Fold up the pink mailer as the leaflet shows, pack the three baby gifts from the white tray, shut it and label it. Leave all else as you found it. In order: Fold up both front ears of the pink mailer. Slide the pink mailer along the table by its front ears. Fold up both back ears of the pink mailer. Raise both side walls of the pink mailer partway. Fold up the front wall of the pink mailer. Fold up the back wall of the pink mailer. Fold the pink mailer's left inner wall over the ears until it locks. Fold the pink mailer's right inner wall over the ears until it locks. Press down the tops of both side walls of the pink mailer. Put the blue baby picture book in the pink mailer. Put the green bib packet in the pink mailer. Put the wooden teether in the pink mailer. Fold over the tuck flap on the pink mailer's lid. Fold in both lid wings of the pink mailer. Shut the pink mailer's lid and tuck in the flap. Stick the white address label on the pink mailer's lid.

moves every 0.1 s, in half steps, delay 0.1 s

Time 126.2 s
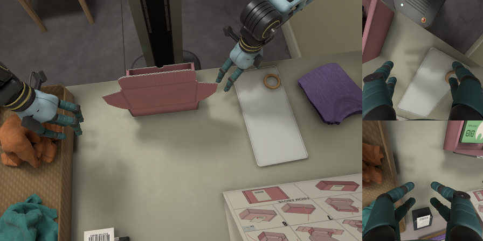C571 R426641293527595486596475515031t518477631i519524631m481523631r481477632e358585356 L541659342500600500577500564112t519565631i519436631m481436631r481565631e598588390

L551514504500452500500
L553516505500454500500
L553516505500454500500
L553514505499454498500
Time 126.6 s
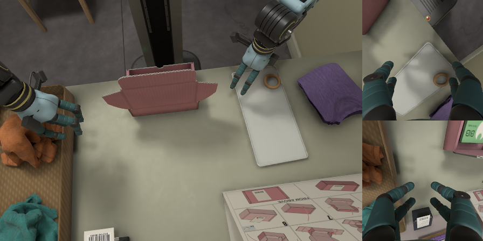C571 R426641293527595486596475515031t518477631i519524631m481523631r481477632e358585356 L550662342499600500557500582112t519565631i519436631m481436631r481565631e599589397

L551514504499454498500
L551514504499454498500
L552514506500454500500
L552514506500454500500
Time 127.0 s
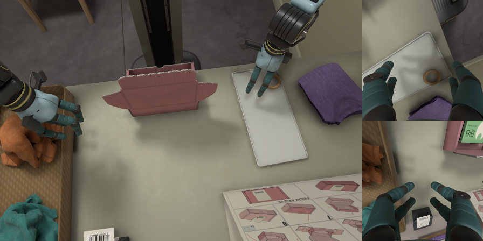C571 R426641293527595486596475515031t518477631i519524631m481523631r481477632e358585356 L558664343500600500533500595112t519565631i519436631m481436631r481565631e600589403

L552514506500454500500
L552514506500452500500
L551514504500452500500
L548514503500456500500e500508522
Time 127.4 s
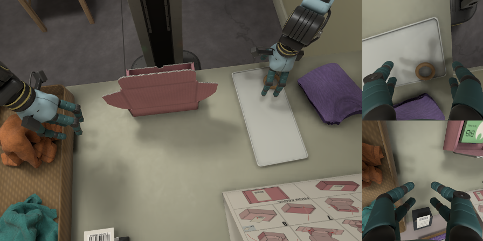C571 R426641293527595486596475515031t518477631i519524631m481523631r481477632e358585356 L567667344500600500506500600112t519565631i519436631m481436631r481565631e601589409

L534510504499470498500
L519504504499484498500
hold
hold
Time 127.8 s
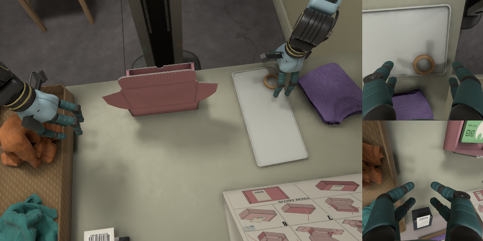C571 R426641293527595486596475515031t518477631i519524631m481523631r481477632e358586356 L573669344500600500489500599112t519565631i519436631m481436631r481565631e601590412

hold
L501522504t500494500i500506500m500505500r500495500
L505544507
L507556506t500494500m500505500
L504552505t500494500i500505500m500505500r500496500
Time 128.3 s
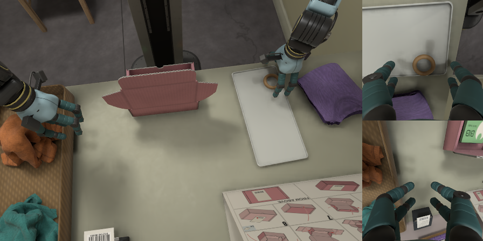C571 R426641293527595486596475515031t518477631i519524631m481523631r481477632e358586356 L573672345500600500488500599104t519560631i519440631m481440631r481561631e601590411

L501534502500500500500t500494500i500505500m500505500r500496500
Lt500494500i500505500m500504500r500496500
L499508503t500494501i500505500m500504500r500496500
Lt500493501i500505500m500504500r500495500
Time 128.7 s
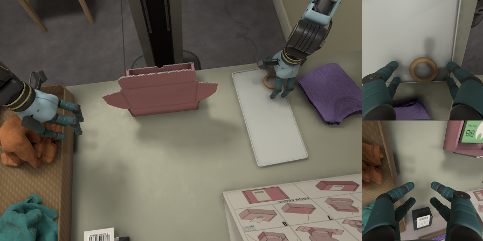C571 R426641293527595486596475515031t518477631i519524631m481523631r481477632e358586356 L574678345500600501489499599093t519555630i519446631m481445631r481558631e601591409

Lt500493501i500505500m500504500r500499500
Lt500493501i500505500m500504500
Lt500493501i500505500m500504500
Li500505500m500504500
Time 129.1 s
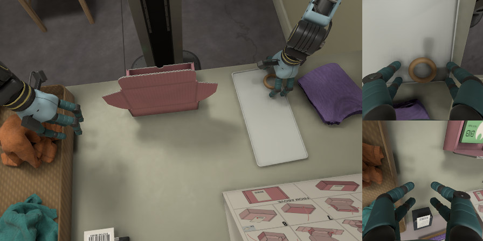C571 R426641293527595486596475515031t518477631i519524631m481523631r481477632e358586356 L573678345500600502489498599087t518554630i519451631m481450631r481557631e601591409

Li500505500m500504500
Lt500498501i500505500m500504500
Li500505500m500505500
Li500505500
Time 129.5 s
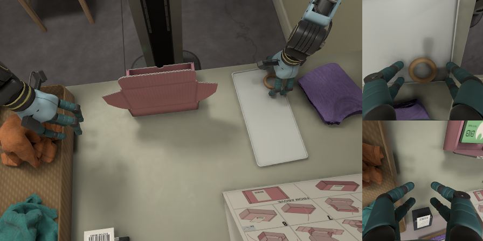C571 R426641293527595486596475515031t518477631i519524631m481523631r481477632e358586356 L573678345500600502489498599081t518553630i519456631m481454631r481557631e601591408

Li500505500m500505500
Li500505500m500505500
Li500505500m500505500
Li500505500m500505500
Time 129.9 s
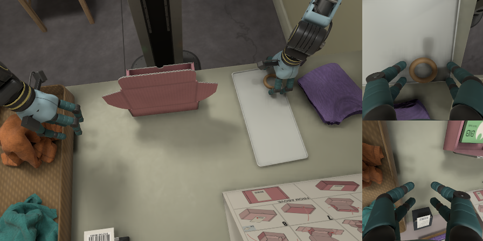C571 R426641293527595486596475515031t518477631i519524631m481523631r481477632e358586356 L573678345500600502489498599076t518554630i519462631m481459631r481557631e601591408

Li500505500m500505500
Li500505500m500505500
Li500505500m500505500
Li500505500m500505500
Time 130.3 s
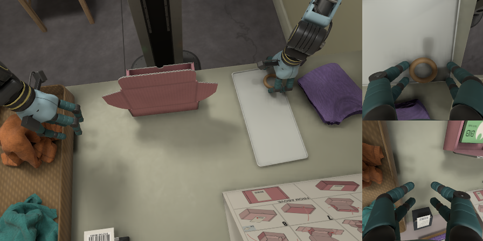C571 R426641293527595486596475515031t518477631i519524631m481523631r481477632e358586356 L573678345500600502489498599071t518554630i519467631m481464631r481557631e601591408

Li500505500m500505500
Li500505500m500505500
Li500505500m500505500
Li500505500m500505500
